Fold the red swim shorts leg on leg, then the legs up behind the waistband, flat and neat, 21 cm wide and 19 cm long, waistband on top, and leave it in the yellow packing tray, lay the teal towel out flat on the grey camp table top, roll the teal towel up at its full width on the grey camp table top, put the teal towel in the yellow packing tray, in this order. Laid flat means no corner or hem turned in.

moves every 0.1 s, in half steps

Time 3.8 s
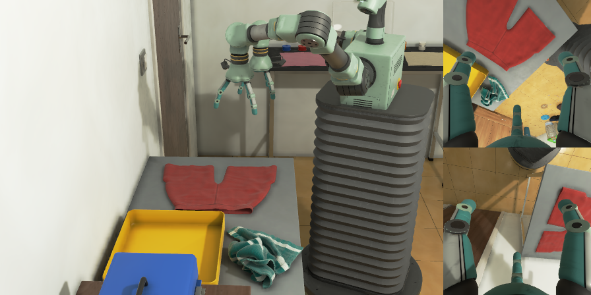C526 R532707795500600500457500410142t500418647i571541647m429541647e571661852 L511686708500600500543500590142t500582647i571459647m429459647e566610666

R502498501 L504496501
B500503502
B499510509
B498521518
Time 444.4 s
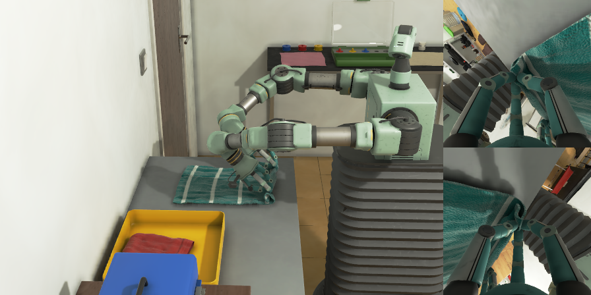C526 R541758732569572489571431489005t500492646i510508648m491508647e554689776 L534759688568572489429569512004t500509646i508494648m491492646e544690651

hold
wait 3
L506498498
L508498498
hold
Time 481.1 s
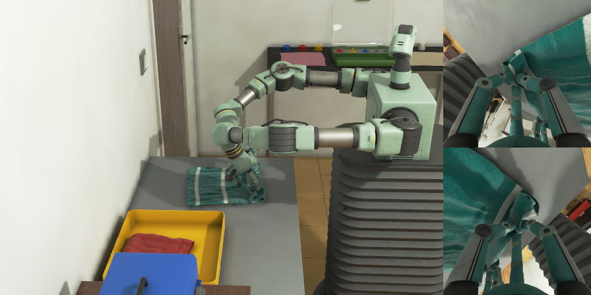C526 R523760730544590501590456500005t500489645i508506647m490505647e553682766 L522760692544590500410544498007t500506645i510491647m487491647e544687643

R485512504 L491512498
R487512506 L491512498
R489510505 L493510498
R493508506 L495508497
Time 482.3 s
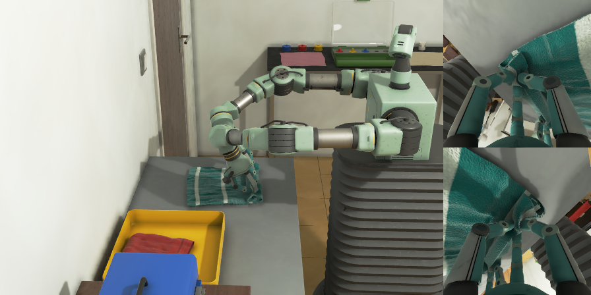C526 R519762731543590501590457501013t500483645i511507645m487507645e552685764 L520762692543590500410543499014t500514644i512493644m484492645e544689644

R501490504501500510500t500482501i520510501m483511501 L502488499499500511500t500522502i518490503m486491501
R502486501499500513500t500493501i509505501m491505501 L502488501499500513500t500508501i509495502m492495501
R504484501500500516500t500499500i502501500m498501500 L504486501500500515500t500501500i502499500m498498500
R507482502499500519500t500502500m501499500 L506484500499500519500t500497500m501500500
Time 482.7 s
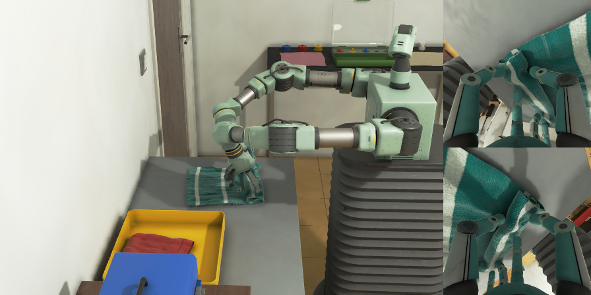C526 R518761731536593501593464501048t500468647i528516647m472516647e553682768 L520760692536593500407536499048t500533647i528484647m472484646e544686640

R509482502499500521500t500502500 L508482500499500521500
R511480501500500523500i499500500 L511480501500500523500
R515478500500500523500 L515476500500500523500
R517478502499500525500 L518476499500500525500
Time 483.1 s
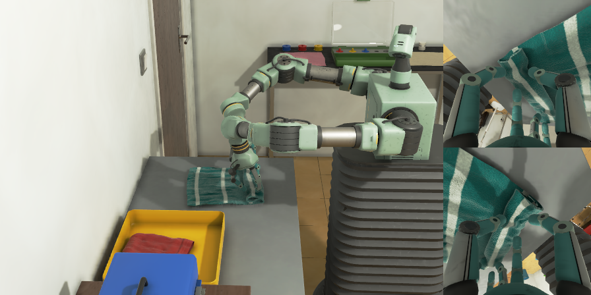C526 R519758732523597501597477501045t500470647i527515646m473515646e555676776 L521758692523597500403523499045t500531646i527485646m473485646e545682635

R521478502499500527500 L520478499501500527500
R522482504499500527500 L520482499501500527500
R522486504500500529500 L522488498499500527500
R522492504500500529500 L522492496500500529500
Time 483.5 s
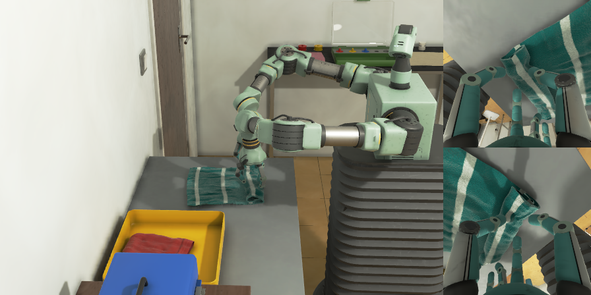C526 R522755732507600501600493501045t500470647i526515646m473515646e559671784 L524755692507600500400507499045t500530646i527485646m473485646e546678629

R522498504500500529500e517480531 L522498496500500529500
R524502504499500527500 L521502494500500529500
R524502504499500527500 L521504494499500527500
R522504504498500523500 L520504497499500525500
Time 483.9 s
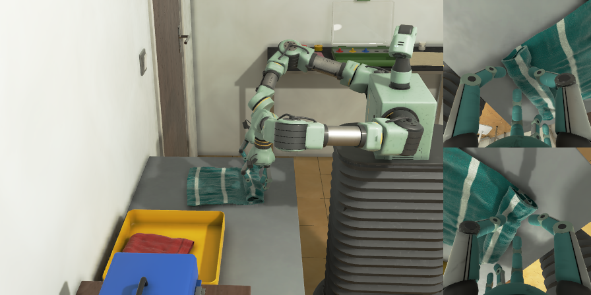C526 R525755733490599500599510501045t500470647i526515646m473515646e562667789 L527755691489599500401489499045t500530646i527485646m473485646e547676625

R518504505499500521500 L518504497499500519500
R512504505500500515500 L514504496500500515500
R509502504500500508500
R505500503
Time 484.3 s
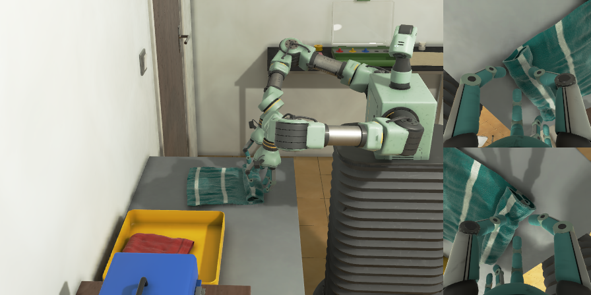C526 R527756734479598500598521501045t500470647i526515646m473515646e563667792 L528756690479598499402479499045t500530646i527485646m473485646e547676624

L504498499501500502500
hold
hold
hold
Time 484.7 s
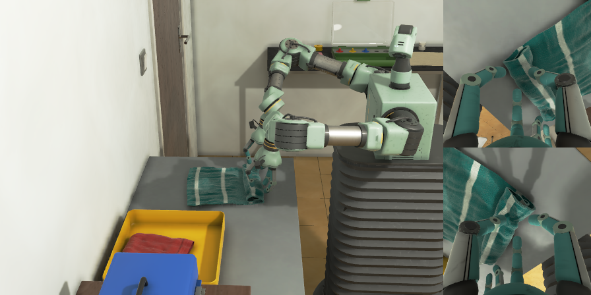C526 R527756734479598500598521501045t500470647i526515646m473515646e563667792 L529756690479598500402479499045t500530646i527485646m473485646e547676624

R504500499501500504500 L504502499501500502500
R506506498500502506500 L506506498499500504500
R510514497501502510500 L510514497500502508500
R510520497499504511500 L510520499499502511500
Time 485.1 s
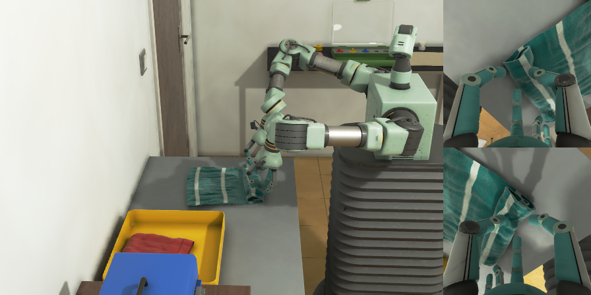C526 R528758734476597500597524500045t500470647i526515646m473515646e563668792 L529757690476597500403476499045t500530646i527485646m473485646e547676624

R508524498499504513500 L510526499499502513500
R505526496499504513500 L506528500499502513500
R503526497501502510500 L504528499
R499526498 L500526500
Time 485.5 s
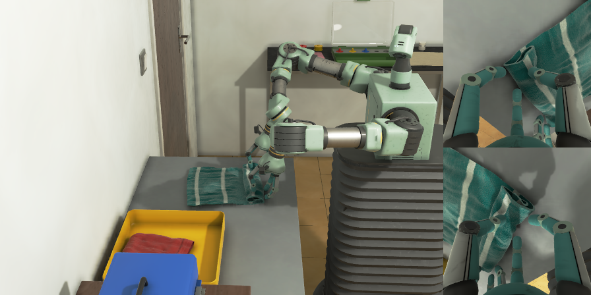C526 R528762733469595501595531498045t500470647i526515646m473515646e562671792 L530762690470595500405470500045t500530646i527485646m473485646e547679625

R498520501 L498520501
R496514501 L496514501
hold
Lt500496499i495503499m505503499
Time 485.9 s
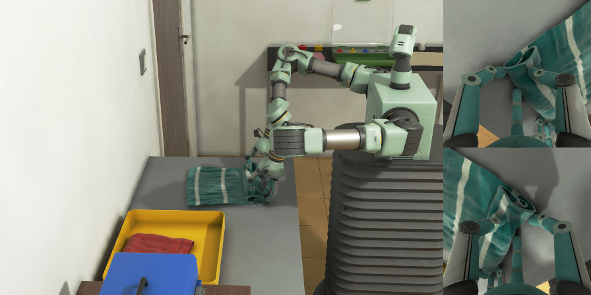C526 R528766734469595501595531498045t500470647i526515646m473515646e561674792 L529766690470595500405470500045t500530646i527485646m473485646e546682626

Lt500493498i491505497m509505497
hold
Lt500496499i496502499m504503499
R502498499 Li500500501m500500501
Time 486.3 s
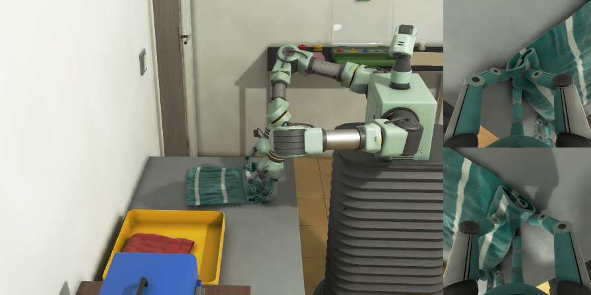C526 R528766734469595501595531498045t500470647i526515646m473515646e561674792 L529766690470595500405470500031t500524645i520488645m480488645e546682626

Lt500500501i502499502m498499502
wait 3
Rt500503500i498499500m503498500 L502496499501500502500
R499496498499500498500t500505500i496498500m504498500 L500496500t500493498i492505497m508505497
R498494499t500505500m504498500 L498496499t500483493i480511489m520512489
Rt500505500i496498500m504498500 L498494499t500474487i470517480m530518480
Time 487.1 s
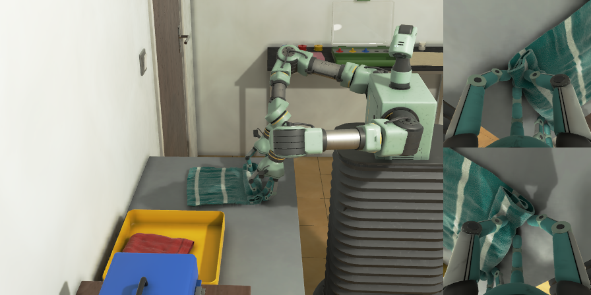C526 R527766733469595501595531498038t500474647i524514646m477514646e561674792 L529766690469595500405469500018t500519644i514492643m486492643e546682626

R498494501t500505500i496498500m504498500 L498494499t500476487i473516480m527516480
R498494501t500505500i496498500m504498500 L498494501i477514484
R498494501t500505500i496497500m504497500 L498494501t500480489i478513484m523513483
R498494501t500506500i496497500m504497500 L498494501t500480488i477514483m524514482
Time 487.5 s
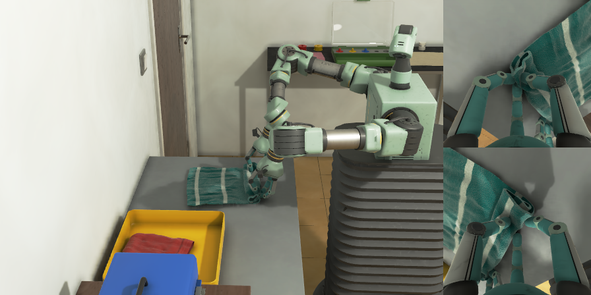C526 R527765733469595501595531498029t500478647i520512646m480512646e561673792 L528765690469595500405469500008t500514643i509494641m490494641e546681625

R498494501t500506500i496497500m504497500 L500494500t500479488i477514482
R498494499t500506500i496498500m504498500 L499494498
R498494499t500506500i496498500m505498500 L499494498t500478487i476514481m525514481
R498494499t500506500i496498500m505497500
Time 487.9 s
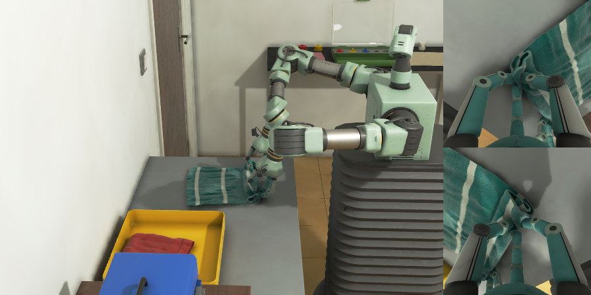C526 R526764733470595501595531498017t500486647i515509647m485509647e561673791 L527764690469595500405469500007t500514643i509494642m490494642e547681625

Rt500506500i496497500m505497500
R500496500t500507499i495497500m505497499
Rt500507499m506496499 Lt500478486m525515480
Rt500508499i494496499m506496499
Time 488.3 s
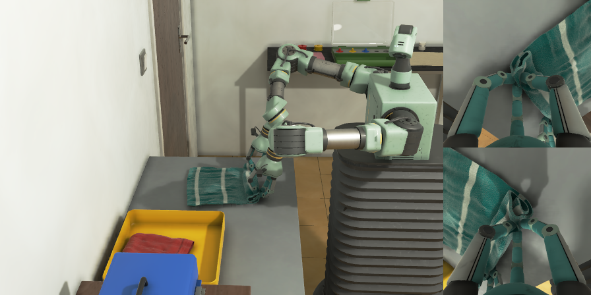C526 R525764733469595501595531498010t500490648i512508648m488507648e561673791 L527764690469595500405469500007t500514643i509495642m490495642e547681625

Rt500503499i494495499m506496499
Rt500502498i493495498m502498498
Rt500511495i490493494m511493494
Rt500523487i477486483m524486483
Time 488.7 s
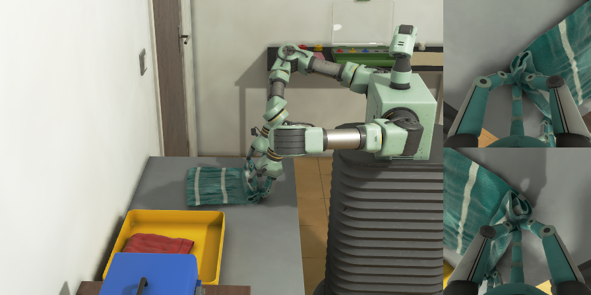C526 R525764733469595501595531498008t500490649i511507649m488507648e561673791 L527764690469595500405469500007t500514643i509495642m490495642e547681625

Rt500532479i466480470m534480471
Rt500534476i464477466m537478466
Rm536478467
Rt500532477
R502496501 L502496499499500498500
